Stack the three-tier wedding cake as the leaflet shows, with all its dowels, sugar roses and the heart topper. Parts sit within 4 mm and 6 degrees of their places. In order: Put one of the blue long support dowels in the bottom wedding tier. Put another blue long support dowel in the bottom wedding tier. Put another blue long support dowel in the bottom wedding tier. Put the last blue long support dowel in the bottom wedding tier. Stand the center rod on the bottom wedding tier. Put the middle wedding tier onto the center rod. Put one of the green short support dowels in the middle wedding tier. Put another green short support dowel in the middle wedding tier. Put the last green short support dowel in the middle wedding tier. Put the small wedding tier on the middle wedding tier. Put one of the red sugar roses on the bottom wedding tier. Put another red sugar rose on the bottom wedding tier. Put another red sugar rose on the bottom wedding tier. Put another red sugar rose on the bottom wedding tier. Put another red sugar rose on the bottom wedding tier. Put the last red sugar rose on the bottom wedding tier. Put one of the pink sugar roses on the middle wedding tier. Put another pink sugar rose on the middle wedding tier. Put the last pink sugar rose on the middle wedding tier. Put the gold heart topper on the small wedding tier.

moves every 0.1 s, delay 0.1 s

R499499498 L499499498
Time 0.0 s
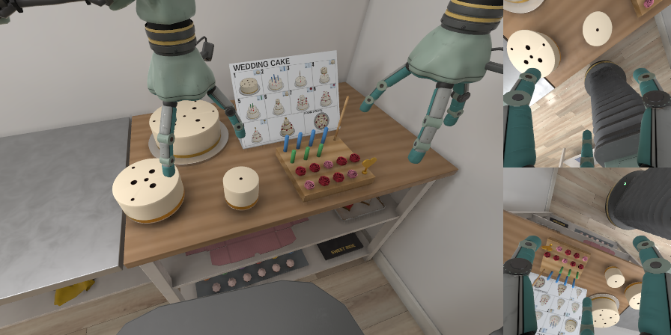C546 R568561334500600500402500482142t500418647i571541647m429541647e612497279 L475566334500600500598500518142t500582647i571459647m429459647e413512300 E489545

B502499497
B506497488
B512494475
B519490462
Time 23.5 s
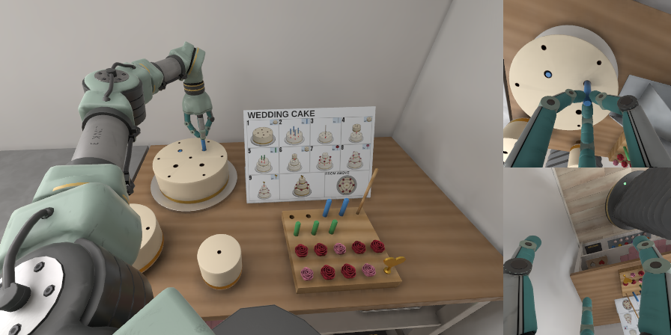C540 R623562235500600500427500569142t500418647i571541647m429541647e606499166 L460610424500600500568500573008t500513646i510495646m490494646e437548357 E542540

L500527498
L500517498
hold
hold
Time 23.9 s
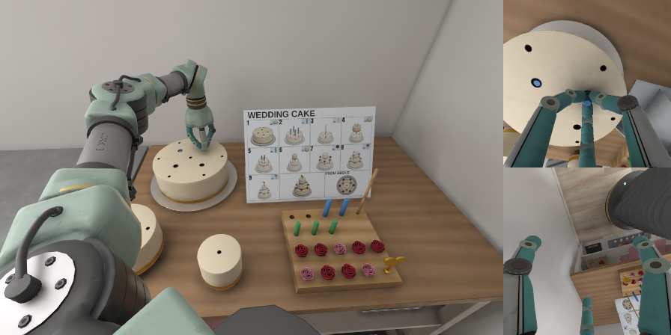C540 R623562235500600500427500569142t500418647i571541647m429541647e606499166 L459621424500600500568500573008t500513646i510495646m490494646e437553357 E542540

hold
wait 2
L501498498
L501497498
hold
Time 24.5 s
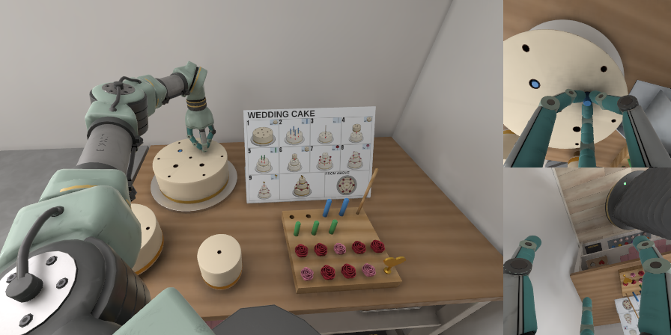C540 R623562235500600500427500569142t500418647i571541647m429541647e606499166 L460621423500600500568500573008t500513646i510495646m490494646e437554357 E542540

L501497498
hold
hold
Lt500494497i493505496m507505496
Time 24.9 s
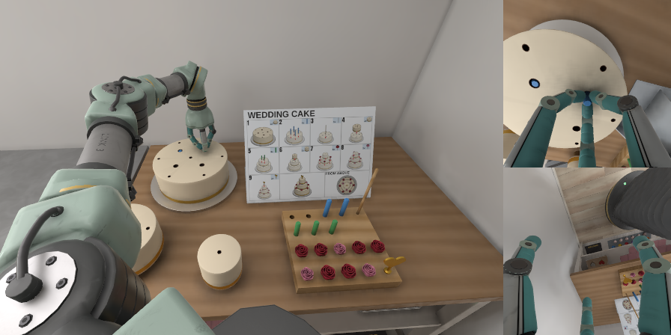C540 R623562235500600500427500569142t500418647i571541647m429541647e606499166 L460621423500600500568500573008t500513646i510495646m490494646e437553357 E542540

L500497498t500501500i499500500m501500500
Lt500502500i501499500m499499500
L500496498t500502500i502499500m498499500
L500488498t500503499i503498499m497498499
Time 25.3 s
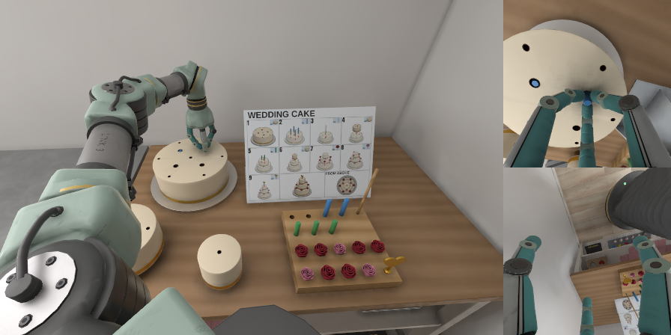C540 R623562235500600500427500569142t500418647i571541647m429541647e606499166 L460621423500600500568500573012t500515646i512494646m488493646e437553357 E542540

L500476498t500508500i508495500m493496500
L502461496t500508500i509495500m492495500
L505450492t500506501m493496501
L512444485t500503501
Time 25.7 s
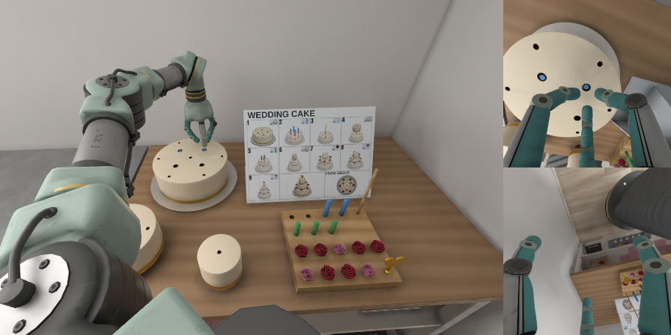C541 R623562235500600500427500569142t500418647i571541647m429541647e606499166 L460612423500600500568500573028t500523646i519489646m482489646e436550357 E542540

L519443479
L528449472
L535457467t500501500i500499500e497476495
L542468463
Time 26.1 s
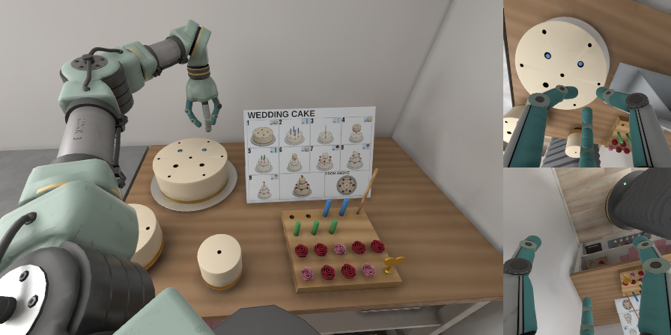C540 R623562235500600500427500569142t500418647i571541647m429541647e606499166 L469592414500600500568500573033t500525647i522488646m479488647e432539354 E542540

L547477461
L551487460
L553494461
L554501462
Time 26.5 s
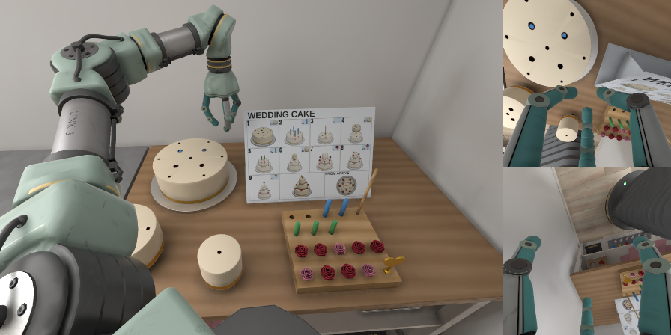C540 R623563235500600500427500569142t500418647i571541647m429541647e606499166 L486587401500600500568500573034t500525647i522487646m479488647e434536354 E542540

L555507464
L555512465
L554515467
L554518468
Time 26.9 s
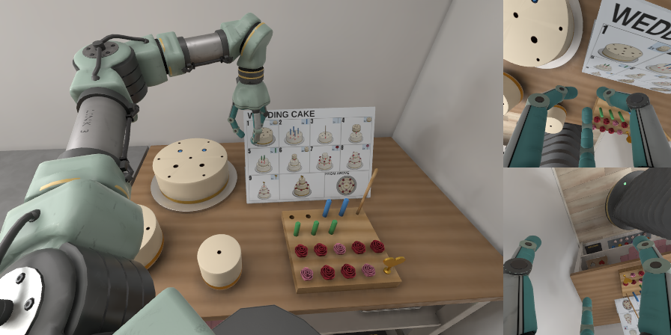C540 R623563235500600500427500569142t500418647i571541647m429541647e606499166 L503590390499600500568500573034t500525647i522487646m479488647e440536356 E542540

L554520469
L554522470
L553524472
L552526473
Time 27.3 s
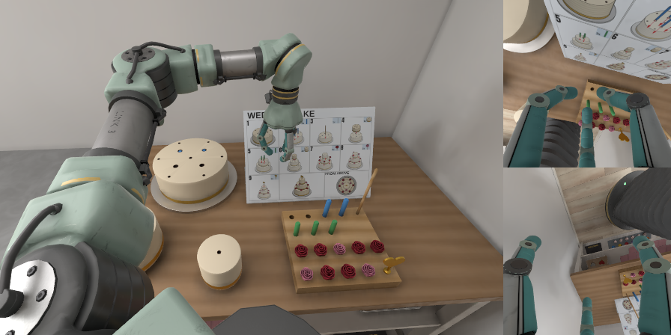C540 R623563235500600500427500569142t500418647i571541647m429541647e606499166 L522597379499600500568500573034t500525647i522487646m479488647e452539359 E542540

L552527474
L552528475
L551529475
L547530477
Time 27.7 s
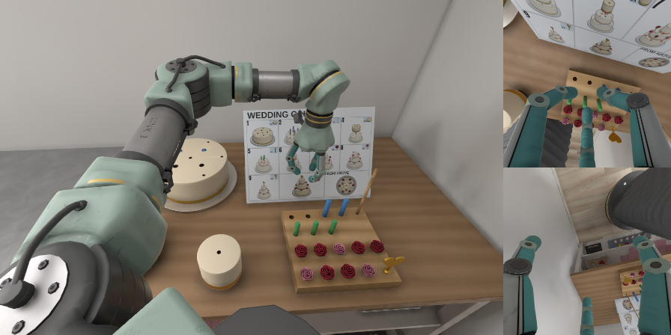C540 R623563235500600500427500569142t500418647i571541647m429541647e605499166 L543609369499600500568500573034t500525647i522487646m479488647e473546359 E542540

L541530480
L529528486
L517523492
L506515496
